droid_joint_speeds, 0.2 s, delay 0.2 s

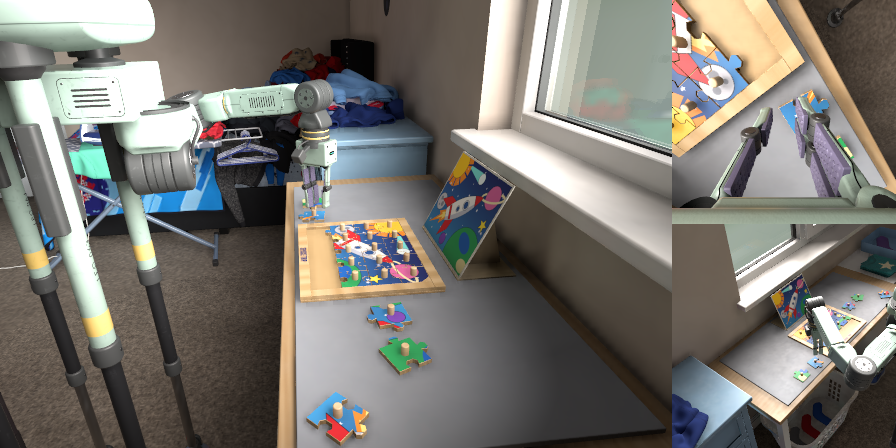R joints -98 95 77 131 78 96 93, 526 185 72, 0 -1 -100, -79 61 -1, 26. Torso joints 554. Base. Camera 472 -826 452, 9 91 -41, 99 -11 -3

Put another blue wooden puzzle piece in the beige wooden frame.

[-0.07, -0.02, 0.01, -0.05, 0.03, 0.01, 0.11, 0.78, 0.000, 0.000, 0.000, 0.00]
